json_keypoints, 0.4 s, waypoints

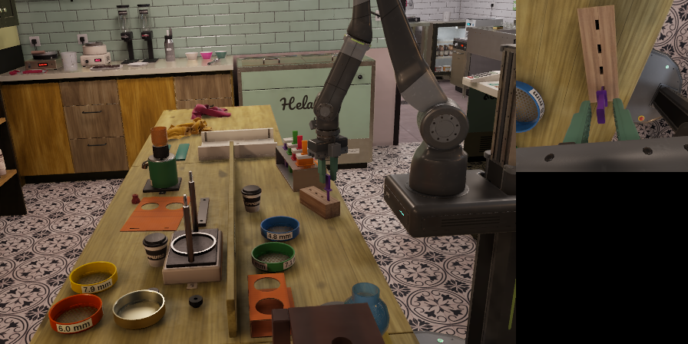R 335 -139 123, 0 0 -100, -92 -40 0, 27. Base. Camera 589 1260 657, -3 -94 -34, -100 5 -4
{"arm": {"points": [335.3, -139.0, 242.5, 356.6, -129.4, 122.5, 313.4, -148.1, 122.6]}, "base": [0.0, 0.0, 0.000]}

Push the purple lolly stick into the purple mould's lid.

{"arm": {"points": [334.6, -138.6, 239.6, 343.6, -134.4, 119.6, 325.2, -142.4, 119.7]}, "base": [0.1, 0.0, 0.000]}
